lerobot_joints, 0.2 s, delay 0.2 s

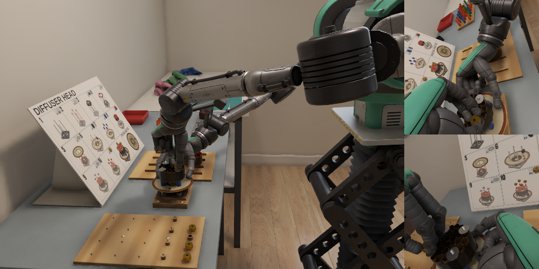R joints 42 25 -67 85 31 -17 85, 527 96 878, 1 86 -51, 100 -1 1, 44, tips 18 7 125, 16 88 126, 6 44 72, -10 41 64, -21 39 58. L joints 91 52 -103 93 109 -43 -36, 508 141 933, -1 1 -100, -39 92 1, 7, tips 16 -36 123, 24 -58 125, 6 -59 124, -10 -41 58, -22 -41 53. Torso joints 312. Base. Camera 372 929 1296, 9 -94 -34, -100 -8 -2
{"right_j1.pos": 42.1, "right_j2.pos": 25.4, "right_j3.pos": -66.9, "right_j4.pos": 84.7, "right_j5.pos": 31.2, "right_j6.pos": -16.8, "right_j7.pos": 85.3, "right_grip.pos": 45, "right_thumb_x.pos": 18.4, "right_thumb_y.pos": 7.2, "right_thumb_z.pos": 124.9, "right_index_x.pos": 16.1, "right_index_y.pos": 88.1, "right_index_z.pos": 125.7, "right_middle_x.pos": 6.2, "right_middle_y.pos": 43.6, "right_middle_z.pos": 72.1, "right_ring_x.pos": -9.6, "right_ring_y.pos": 40.9, "right_ring_z.pos": 63.8, "right_little_x.pos": -21.2, "right_little_y.pos": 39.3, "right_little_z.pos": 58.3, "left_j1.pos": 90.5, "left_j2.pos": 51.6, "left_j3.pos": -103.1, "left_j4.pos": 93.4, "left_j5.pos": 108.8, "left_j6.pos": -43.1, "left_j7.pos": -36.1, "left_grip.pos": 8, "left_thumb_x.pos": 16.1, "left_thumb_y.pos": -36.0, "left_thumb_z.pos": 123.2, "left_index_x.pos": 23.9, "left_index_y.pos": -58.1, "left_index_z.pos": 124.8, "left_middle_x.pos": 5.7, "left_middle_y.pos": -58.8, "left_middle_z.pos": 124.1, "left_ring_x.pos": -9.9, "left_ring_y.pos": -40.5, "left_ring_z.pos": 58.1, "left_little_x.pos": -21.6, "left_little_y.pos": -40.6, "left_little_z.pos": 52.5, "t1.pos": 311.6, "forward.pos": 0.0, "left.pos": 0.0, "turn_left.pos": 0.0}

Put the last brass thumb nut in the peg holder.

{"right_j1.pos": 42.0, "right_j2.pos": 24.9, "right_j3.pos": -67.5, "right_j4.pos": 83.3, "right_j5.pos": 31.3, "right_j6.pos": -16.0, "right_j7.pos": 85.0, "right_grip.pos": 46, "right_thumb_x.pos": 15.0, "right_thumb_y.pos": 6.6, "right_thumb_z.pos": 124.8, "right_index_x.pos": 15.2, "right_index_y.pos": 87.4, "right_index_z.pos": 125.7, "right_middle_x.pos": 6.2, "right_middle_y.pos": 43.6, "right_middle_z.pos": 72.2, "right_ring_x.pos": -9.6, "right_ring_y.pos": 41.0, "right_ring_z.pos": 63.1, "right_little_x.pos": -20.8, "right_little_y.pos": 39.3, "right_little_z.pos": 58.0, "left_j1.pos": 98.9, "left_j2.pos": 52.9, "left_j3.pos": -115.1, "left_j4.pos": 105.5, "left_j5.pos": 70.3, "left_j6.pos": -35.2, "left_j7.pos": 28.4, "left_grip.pos": 0, "left_thumb_x.pos": 16.9, "left_thumb_y.pos": -44.6, "left_thumb_z.pos": 120.3, "left_index_x.pos": 22.6, "left_index_y.pos": -52.6, "left_index_z.pos": 122.9, "left_middle_x.pos": 5.5, "left_middle_y.pos": -54.7, "left_middle_z.pos": 122.4, "left_ring_x.pos": -9.9, "left_ring_y.pos": -41.4, "left_ring_z.pos": 56.3, "left_little_x.pos": -21.8, "left_little_y.pos": -42.0, "left_little_z.pos": 50.8, "t1.pos": 316.1, "forward.pos": 0.1, "left.pos": 0.0, "turn_left.pos": 0.0}
